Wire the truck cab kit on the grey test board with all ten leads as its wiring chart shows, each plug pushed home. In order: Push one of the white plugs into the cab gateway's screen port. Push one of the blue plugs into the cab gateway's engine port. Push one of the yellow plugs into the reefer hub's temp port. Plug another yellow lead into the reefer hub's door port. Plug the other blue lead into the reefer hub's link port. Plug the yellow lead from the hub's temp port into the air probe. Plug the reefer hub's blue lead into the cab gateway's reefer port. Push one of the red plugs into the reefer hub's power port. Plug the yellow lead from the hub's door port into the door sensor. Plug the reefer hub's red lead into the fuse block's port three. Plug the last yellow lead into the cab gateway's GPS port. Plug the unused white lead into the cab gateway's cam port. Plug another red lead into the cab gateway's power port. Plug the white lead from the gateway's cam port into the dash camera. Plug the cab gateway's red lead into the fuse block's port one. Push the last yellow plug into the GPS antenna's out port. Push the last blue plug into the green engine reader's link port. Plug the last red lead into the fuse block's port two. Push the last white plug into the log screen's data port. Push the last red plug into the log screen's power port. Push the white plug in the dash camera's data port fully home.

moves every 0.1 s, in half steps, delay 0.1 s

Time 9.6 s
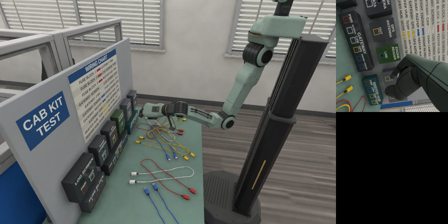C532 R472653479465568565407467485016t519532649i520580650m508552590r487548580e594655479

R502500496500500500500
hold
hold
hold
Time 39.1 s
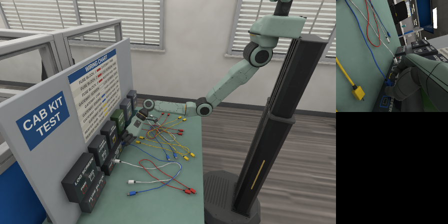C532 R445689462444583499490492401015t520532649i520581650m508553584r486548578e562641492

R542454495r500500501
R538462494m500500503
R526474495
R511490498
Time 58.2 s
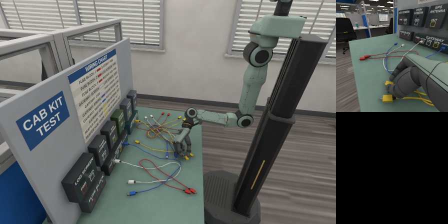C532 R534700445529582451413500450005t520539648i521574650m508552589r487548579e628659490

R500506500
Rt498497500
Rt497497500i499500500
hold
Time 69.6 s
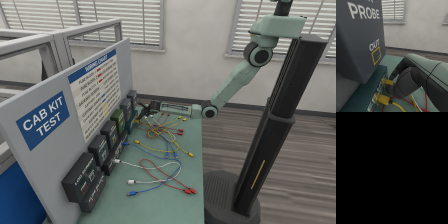C532 R454692536444582509516500599008t520537648i521574650m508554576r486552568e571647494

Rt500497501i499504500m500497508r500497508
Ri499500500m500498509r500499506
Rm500500506r500500504
R504492499m500502504
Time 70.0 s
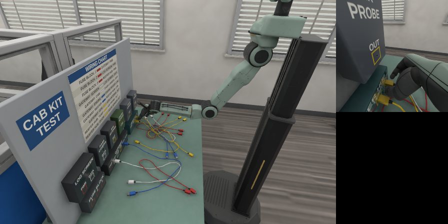C532 R454692536444582509516500599015t520532649i520580650m508551585r487549577e571647494

R509480498m500501502
R521472498m499500502r500500501
R533466497
R544468495
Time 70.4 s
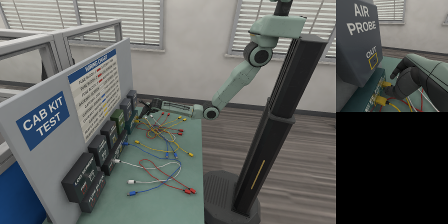C532 R458687536444582509516500599014t520532649i520580650m508552589r486549579e574648494

R549474492
R547482492
R538486494
R526490495
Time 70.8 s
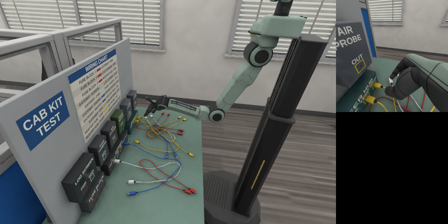C532 R468682534443582509516500599014t520532649i520580650m508552589r486549580e583652493

R511494498
R502500500
hold
hold
hold
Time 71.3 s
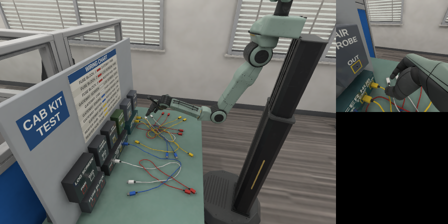C532 R471681534444582509516500599014t520532649i520580650m508552589r486549580e586653493

R539500488500494500500t500499500i500501500
R573500477500488500500
R562498469498478498500
R534498465497468497500
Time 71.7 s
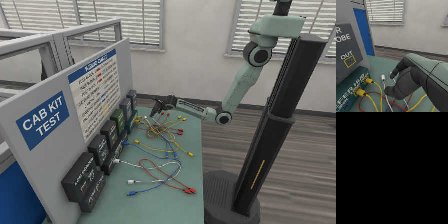C532 R480681530443582505510500600016t520532649i520581650m508552589r486549580e595656492

R518500463498464498500
R516500463498464498500
R519498461498466498500
R521498462498466498500
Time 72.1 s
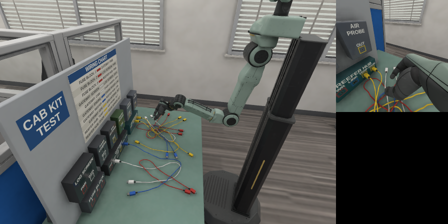C532 R485681521446584489483501598016t520531649i520581650m508552589r486549580e606658491

R521500462498464498500
R518500463498464500500
R516500463498464500500
R517500461498464500500
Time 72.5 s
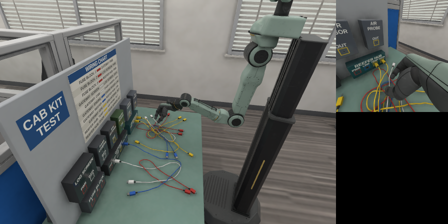C532 R489680512452584475457502590016t520531649i520581650m508552589r486549580e614659491

R517498461498464500500
R519498461498464500500
R519500461498464500500
R517500459498464500500
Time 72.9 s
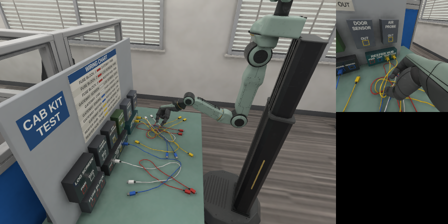C532 R494680503462584462434503575016t520531649i520581650m508552589r486549580e619659491

R517500459498464500500
R519500461498464500500
R519500461498466500500
R517502461498466500500
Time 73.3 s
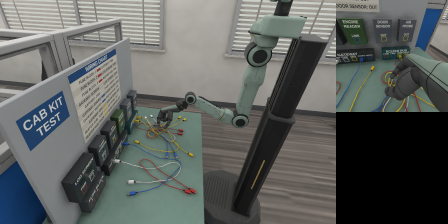C532 R498680493474584453416504554016t520531649i520581650m508552589r486549580e622659490

R517504459498464500500
R517502459498464502500
R517504461498464502500
R517506461498464502500
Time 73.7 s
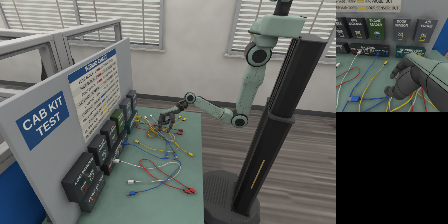C532 R503681483487584447404503529016t520531649i520581650m508552589r486549580e621659490

R517506461498464502500
R517508461498464500500
R517510461496466499500
R517512461496466501500
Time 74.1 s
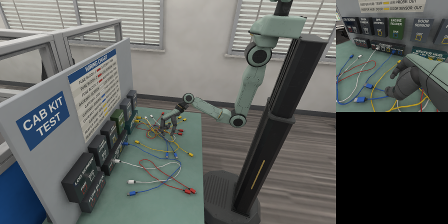C532 R507682474501583444400503502016t520531649i520581650m508552589r486549580e618659491

R517512461498466502500
R519514461498466502500
R516516465498470502500
R512518472498474502500
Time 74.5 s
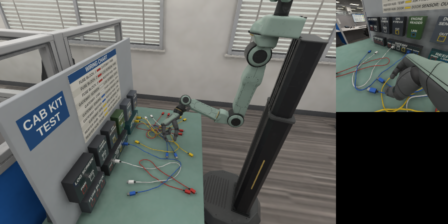C532 R512686465515582445403501476016t520531649i520581650m508552589r486549580e615659492

R508530483498484502500
R504538493500494500500
R503526497500498500500
hold
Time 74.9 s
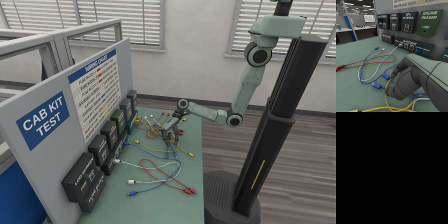C532 R514692462520582446406500465016t520531649i520581650m508552589r486549580e613659492

hold
hold
hold
R514502472502504500500
R526504446506508501500
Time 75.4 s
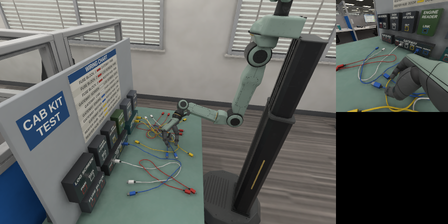C532 R514692461519582446406500466016t519531649i520581650m508552589r486549580e613659492

R528508445506510501500
R522516458503508503500
R511528478
R501532494
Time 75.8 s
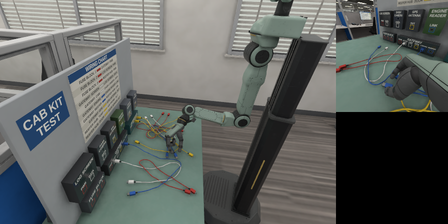C532 R519695451515584449404500471016t520531649i520581650m508552589r486549580e623659490

R500528500500500500500
R500520500
R502510500
R502508500
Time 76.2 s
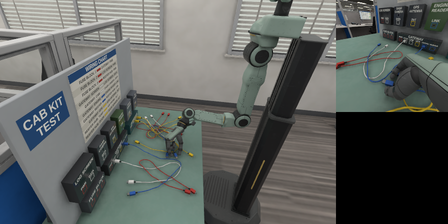C532 R519700451515584448404500472016t521531649i520581650m508552589r486549580e624659490

Rt498500500
hold
hold
Rt498504500i500497500
Rt498505500i500495500
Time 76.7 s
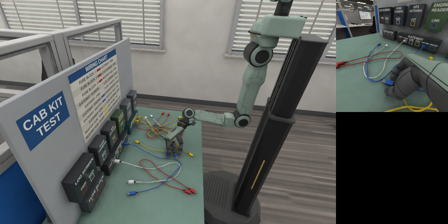C532 R519700451515584448404500472015t521532649i521580650m508552589r486549580e624659490

hold
Rt498506499i500495500
Rt498507499i500495500
Ri501495500
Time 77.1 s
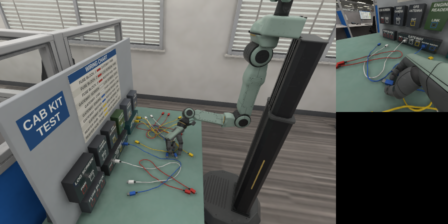C532 R519700451516584449404500472010t522534649i521575650m508552589r486549580e624659490

R500506498t498505500i501495500
Rt498505500i501495500
Rt498500500i500499500
Rt499514495i502486495m500500498r500500498
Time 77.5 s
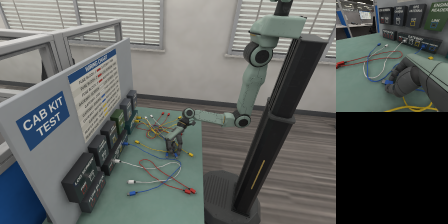C532 R519700451515584448404500472004t522538649i522571651m507552589r486549580e624659490

Rt501528489i505473488m501500496r500500496
Rt503539482i507464481
Rt502537483m500500496r500500497
Rm500500496r500500497
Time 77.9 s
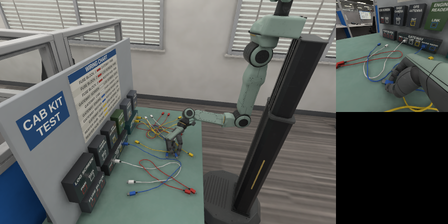C532 R519701451515584448404500472001t522540648i522569650m508552586r487549576e624659490

Rm500500496r500500497
Rm500500496r500500497
Rm500500496r500501497
R500494500
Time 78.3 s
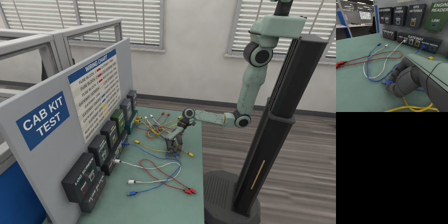C532 R519701451515584448404500472001t522541648i522569650m508552581r487549573e624659490

R500474500m500500497r500501497
R495454505500506500500t502533486i506467484m500501497r500501497
R488442516500516500500t501526490i505473488m500501497r500501497
R482442525500524498500t500519493i503480492m500501497r500501497
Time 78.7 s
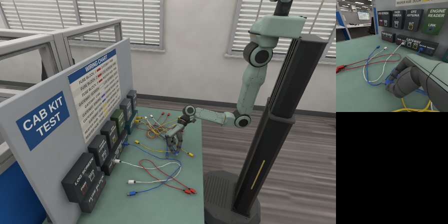C532 R519695451514584448404500474001t521541648i522569650m508553577r486550569e624659490

R477450532502532498500t501522493i503477491m500501498r500501498
R474456535502536500500t502526490i505474488m500501500
R473460537500536500500t503530488i506471486r500501501
R475464538500536500500t504533486i507467484m500500501
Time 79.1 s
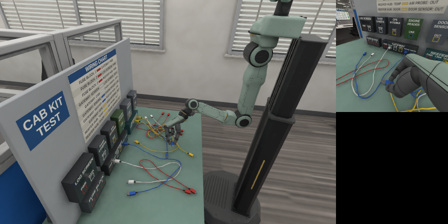C532 R513682459500585447400500500002t521540648i522569650m508554575r486552566e626659490

R475468538500536500500t504537483i507464481
R475474538500538500500
R473482537500538500500
R474488535502536500500t504536484
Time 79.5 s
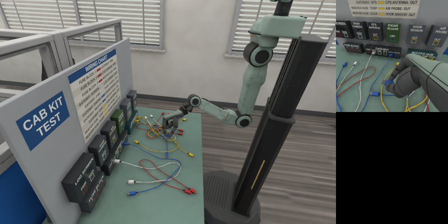C532 R506676468485584448404501529001t521541648i522569650m508554575r486552567e626659490

R474492535502536498500
R474494535500536498500
R474498535500536500500
R474502535502538500500
